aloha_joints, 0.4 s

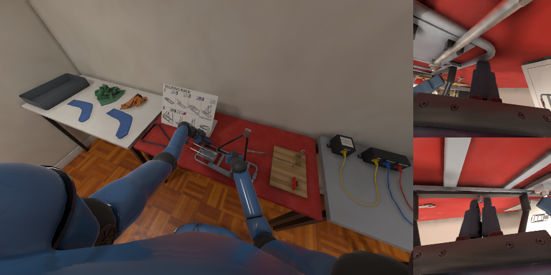R joints -19 2 94 -10 -49 13, 593 -68 38, 74 12 -66, -16 99 -1, 9. L joints 3 40 38 46 -75 -94, 669 89 28, 13 -69 -71, 98 18 1, 0. Torso joints 645. Base. Camera 102 12 805, 61 10 -78, 17 -99 0
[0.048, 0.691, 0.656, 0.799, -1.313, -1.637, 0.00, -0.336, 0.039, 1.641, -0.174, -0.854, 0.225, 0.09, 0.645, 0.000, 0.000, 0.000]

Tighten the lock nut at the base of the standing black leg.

[0.046, 0.702, 0.619, 0.797, -1.294, -1.650, 0.00, -0.540, 0.198, 1.440, -0.721, -1.195, 1.095, 0.00, 0.645, 0.000, 0.000, 0.000]
